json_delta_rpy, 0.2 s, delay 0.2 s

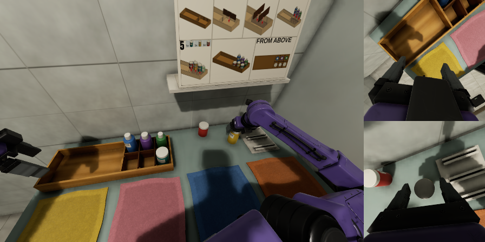R 419 -480 891, 43 -20 -88, -42 -91 0, 75. L 492 275 1013, 11 -24 -97, -90 -43 0, 94. Base. Head -25 42. Camera 126 -35 1356, 67 -31 -67, -42 -91 0

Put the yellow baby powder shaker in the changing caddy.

{"right": {"grip": 0.73}}
